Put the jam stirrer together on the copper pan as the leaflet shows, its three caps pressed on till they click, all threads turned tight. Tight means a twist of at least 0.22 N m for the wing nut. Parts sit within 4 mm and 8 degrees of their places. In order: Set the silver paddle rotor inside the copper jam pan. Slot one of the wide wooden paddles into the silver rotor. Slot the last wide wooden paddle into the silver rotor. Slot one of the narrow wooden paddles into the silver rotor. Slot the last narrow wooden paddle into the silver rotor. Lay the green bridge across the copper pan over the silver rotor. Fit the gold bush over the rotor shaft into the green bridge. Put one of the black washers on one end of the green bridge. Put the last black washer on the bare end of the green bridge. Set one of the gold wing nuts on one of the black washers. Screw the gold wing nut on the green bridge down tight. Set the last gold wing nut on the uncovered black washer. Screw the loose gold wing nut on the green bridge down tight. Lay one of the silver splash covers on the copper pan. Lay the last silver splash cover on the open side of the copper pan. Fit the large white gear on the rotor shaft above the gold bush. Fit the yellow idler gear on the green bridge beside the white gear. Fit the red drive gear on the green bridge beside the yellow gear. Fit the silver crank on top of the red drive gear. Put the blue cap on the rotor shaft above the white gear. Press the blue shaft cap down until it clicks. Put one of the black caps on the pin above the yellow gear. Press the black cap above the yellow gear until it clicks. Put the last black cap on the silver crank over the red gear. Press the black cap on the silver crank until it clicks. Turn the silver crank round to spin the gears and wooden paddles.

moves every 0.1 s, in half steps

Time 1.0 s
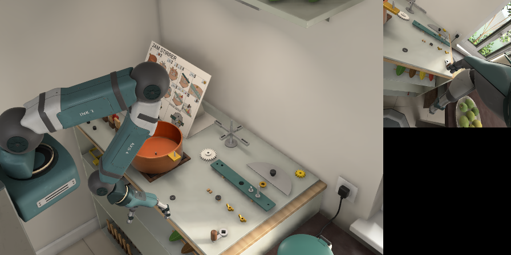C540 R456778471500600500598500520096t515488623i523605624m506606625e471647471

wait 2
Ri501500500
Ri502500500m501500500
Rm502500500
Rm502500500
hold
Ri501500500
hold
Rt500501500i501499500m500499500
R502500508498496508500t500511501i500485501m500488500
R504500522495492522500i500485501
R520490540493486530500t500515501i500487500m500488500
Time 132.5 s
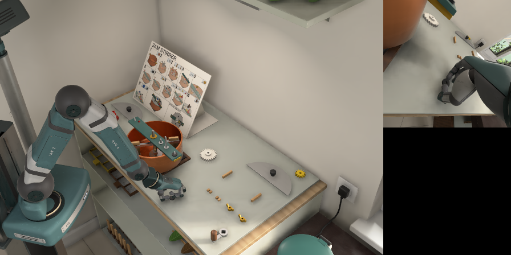C540 R472816523500600500597500526008t518529606i518562608m506543574e409684502

Rt500503500i500495500
Rt500499500i500499500
Rt500502499i500497498m500500499
Rt500504498i501496497m501500497
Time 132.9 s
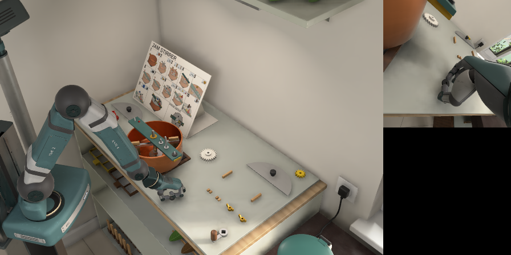C540 R472816523500600500597500526007t518529606i518561608m506543573e409684502

Rt500506498i501495497
Rt500505498m500500497
Rm500500497
Rm500500497
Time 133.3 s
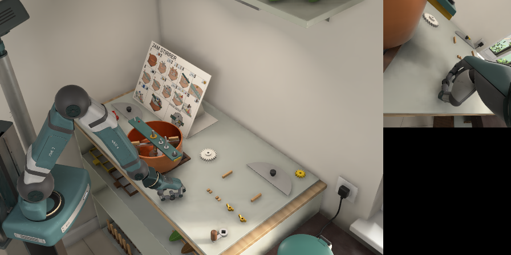C540 R472816523500600500597500526007t518530607i518561608m506543570e409684502

Rm500500497
R499494502
R493460517500494500500m500500497
R484422535500490500500
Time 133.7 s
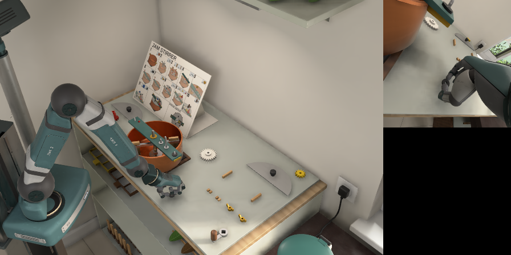C540 R472811525500600500596500528007t518530607i518561608m506543566e406682502

R476402550500486500500
R471402559500484500500t500504497m500501498
R469408567500480500500
R465412574500480500500
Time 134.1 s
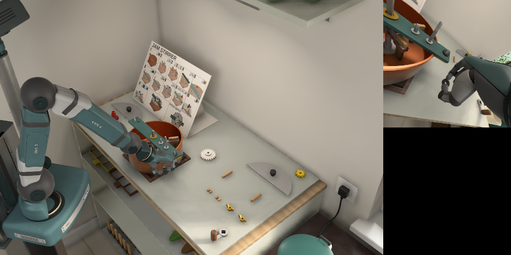C540 R466791537501600500592500540007t518531607i518561608m506544564e388674500

R463418582501478503500m500501498
R460428588501476503500
R456444596500474500500
R452460604502472501500
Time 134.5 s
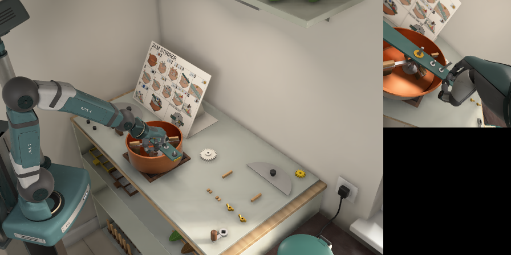C540 R458778554500600500584500555007t518531607i518561608m506545562e377672497

R449480609502472501500
R447494612502472501500
R444504613502472501500
R444508615502472501500
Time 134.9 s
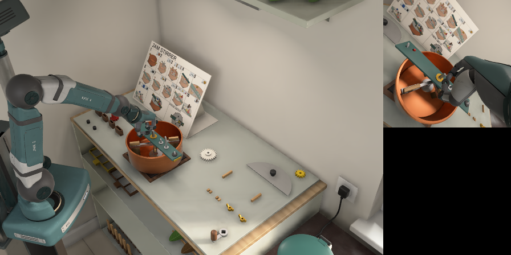C540 R449776573500600500573500568007t518531607i518561608m506545562e378672501

R444512615502472501500
R444514613502474501500
R444516613502476501500
R446514605502478501500
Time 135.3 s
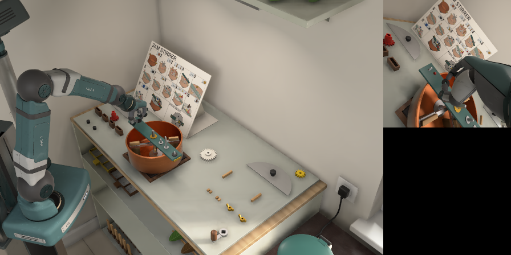C540 R438778597500600500558500582007t518531607i518561608m506545562e381675511

R463510569502486501500
R482506529
R494502506
hold
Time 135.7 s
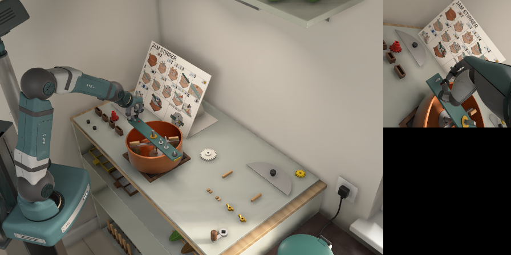C540 R434779603500600500555500584007t518531607i518561608m506545562e382677516

R497502505
R490506515505508507500
R485510524507514513500
R489510521505512512500
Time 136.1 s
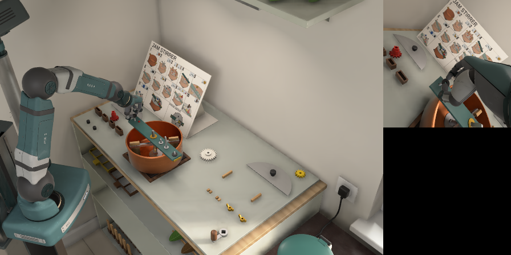C540 R432781607494600503560501580007t518531607i518561608m506545562e383677518

R494510511
hold
hold
hold
hold
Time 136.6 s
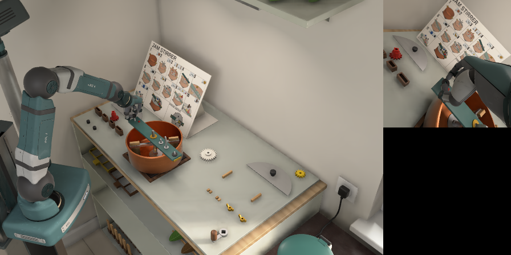C540 R432782608493600503560501580007t518531607i518561608m506545562e383678519

R501502498499498497500
R502504496500496496500
R502508496499496497500
R501512498
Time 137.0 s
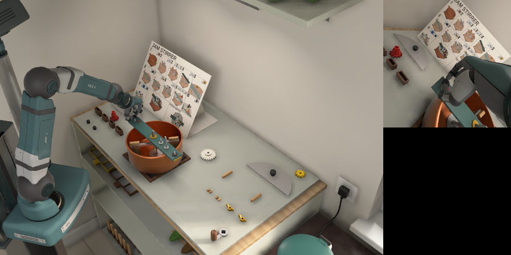C540 R432783607495600503559501581007t518531607i518561608m506545562e384678519

R500518500
R500522500
R500516500
hold
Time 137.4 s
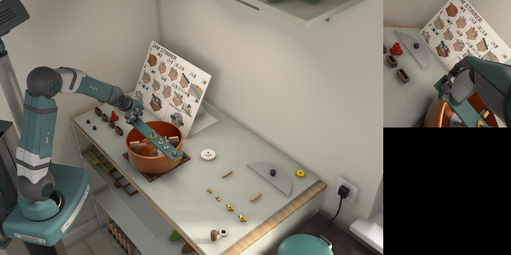C540 R432786607495600503559501581007t518531607i518561608m506545562e385679521

hold
hold
Rt500502499i501497499
Rt500499500i500499500
Rt500498500i500502500
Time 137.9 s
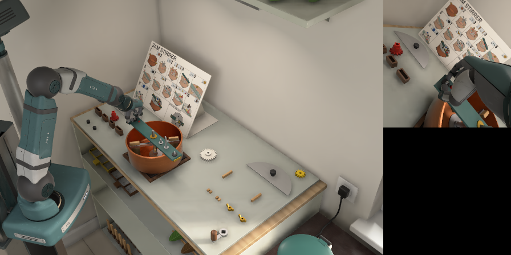C540 R432786607495600503559501581008t518530607i518561608m506545562e385679521

Rt500495501i499505500
Rt500493501i499509499m500499503
Rt499495500m500499506
Rt499497499m500500507
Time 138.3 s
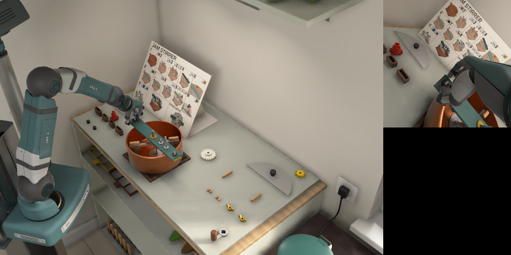C540 R432786607495600503559501581018t517524607i517569607m506544566e385679521

Rm500500506
Rm500500506
hold
hold
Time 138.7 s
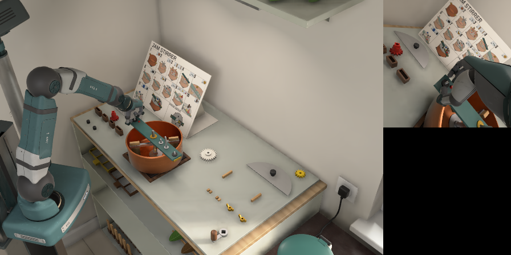C540 R432786607495600503559501581019t517523607i517570607m506544573e385679521

R500482500m500500502
R500466500
R501472498
R501490498
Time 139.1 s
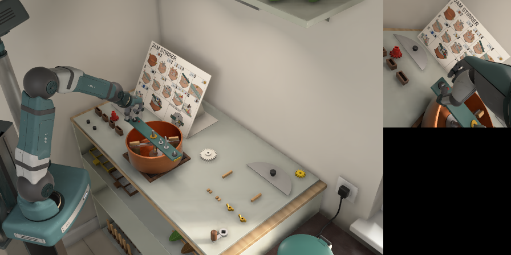C540 R432782607495600503559500581019t517523607i517570607m506544574e383678519

hold
hold
Ri500500501
Rt501498504i499503506
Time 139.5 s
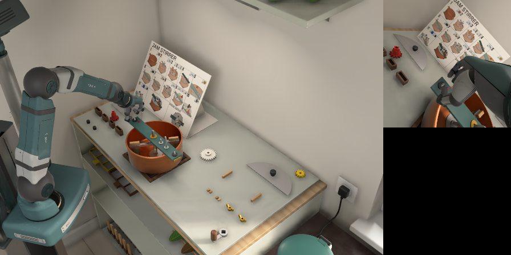C540 R432782607495600503559501581019t517523607i517570608m506544574e383678519

Rt501489513i498514515
Rt501476517i498527516
Rt498470513i499530510
Rt498476505
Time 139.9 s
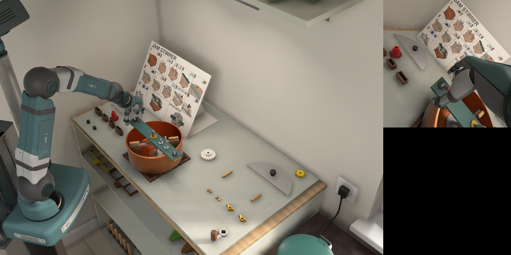C540 R432782607495600503559501581060t517497625i515601625m506544574e383678519

Ri501509499
Rt499494498
Rt499497499
hold
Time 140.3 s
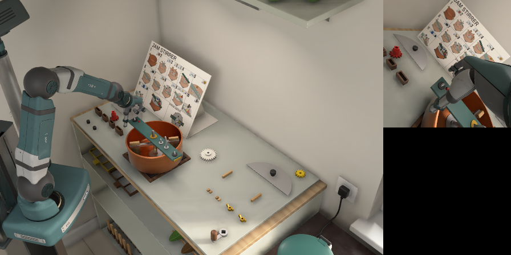C540 R432782607495600503559501581071t515488623i515606624m506544574e383678519

R504498493t500510501i500495501
R529490466501508498500t500517502i500489502
R558480433501518498500t500516501i500486501
R575474413501524498500t500512500i500486500
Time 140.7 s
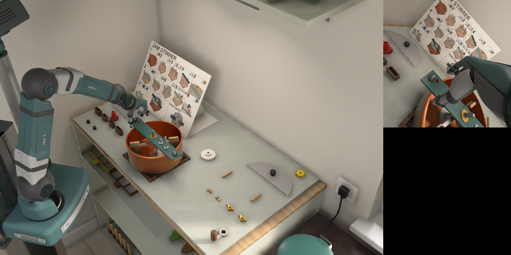C540 R438780601496600504563500578052t515502625i516595626m506544574e383676515

R580474409498524499500t500511500i500489500
R582476410498524499500t500513500i500488500
R583476408498524499500t500513500i500487500
R582476405499524497500t500511500i500488500
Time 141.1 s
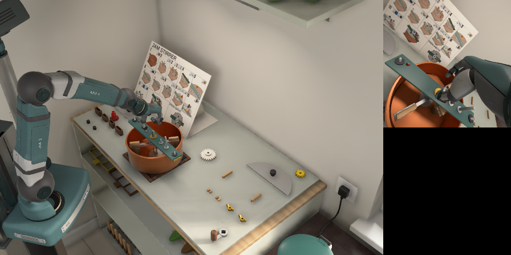C540 R455774581497600504577500564028t515517625i516578625m506544574e383674508

R582476405499524497500t500509500i500488500
R582486405498526499500t500501499i500496499
R584498406498526499500t501516496i502482496m500500498
R584518406499524497500t500503499i500495499m500500499
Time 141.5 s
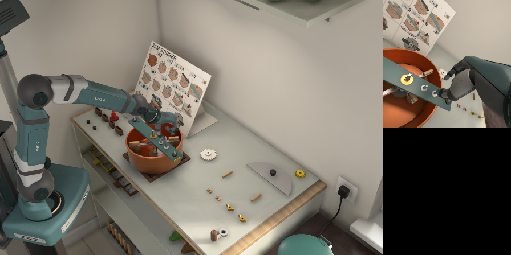C540 R471772563499600504587499549012t516526623i516564624m507544574e384674503

R581530407499522497500t501519495i502482495m500500498
R578536408498522499500t503529488i504474488m500500497
R580538409498522499500t503527490i504474489
R579538406499522497500t499486504i498516505m500500502
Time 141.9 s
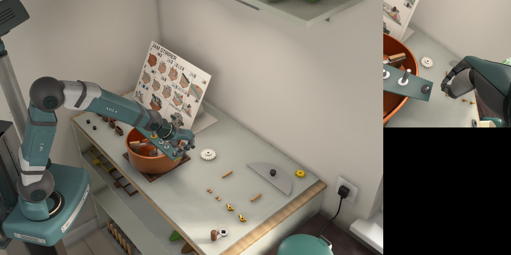C540 R487779546500600503594499535000t516541620i518550620m507544571e393676503

R579540406499522497500t499484505m500500502
R578538408499520497500i498517505
R578538408498520499500m500500501
R578538408498518499500i499503501
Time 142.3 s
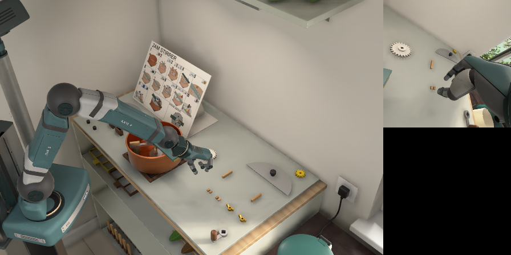C540 R502787528501600502598498521015t515526624i516568625m507544573e404681501

R578538408499518497500
R576538409497516496500
R576538409499516497500
R577540410498516499500
